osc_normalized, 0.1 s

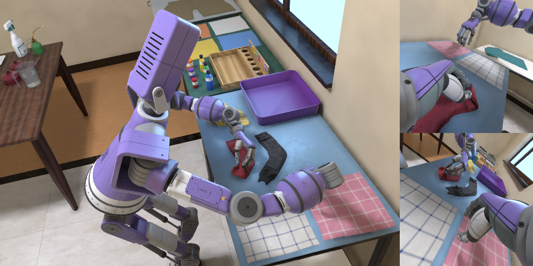R 585 -109 854, 0 0 -100, -17 99 0, 48, tips 15 15 124, 21 78 126, 4 79 125, -12 79 122. L 371 102 814, -37 -65 -66, -86 50 -1, 4, tips 16 -39 123, 21 -56 125, 4 -58 124, -12 -55 121. Base. Camera 302 -881 1876, -6 75 -66, 99 -3 -13

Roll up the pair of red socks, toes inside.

[0.000, 0.000, 0.000, 0.000, 0.000, 0.000, -0.01, 0.000, 0.000, 0.000, 0.000, 0.000, 0.000, 0.000, 0.000, 0.000, 0.000, 0.000, 0.000, 0.018, 0.027, -0.020, -0.043, 0.026, 0.000, 0.97, 0.000, 0.000, 0.000, 0.000, 0.000, 0.000, 0.000, 0.000, 0.000, 0.000, 0.000, 0.000, 0.000, 0.000, 0.000]
